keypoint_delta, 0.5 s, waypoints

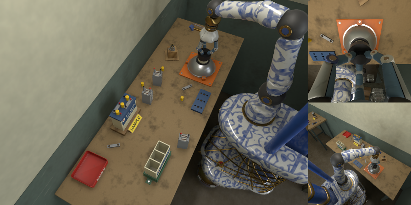R 247 897 873, -1 100 0, 85 0 53, 23, tips 0 -19 146, 18 11 146, -17 9 146. Base. Camera 1043, -1 85 53, 100 2 0

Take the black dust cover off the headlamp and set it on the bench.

R500468500513501508487501492t500518491i477485485m522490487
